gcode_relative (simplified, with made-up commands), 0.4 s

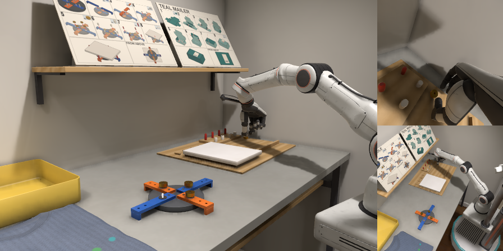R 834 -233 25, 0 0 -100, 34 -94 0, 17, tips 24 40 154, 24 94 156, 9 62 105, -14 57 94, -30 55 85. Base. Camera -263 913 358, 81 -56 -18, -57 -82 0

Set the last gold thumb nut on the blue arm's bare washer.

G91 G1 X4.8 Y2.4 Z-8.2 A0.0 B0.1 C0.0 S16.8
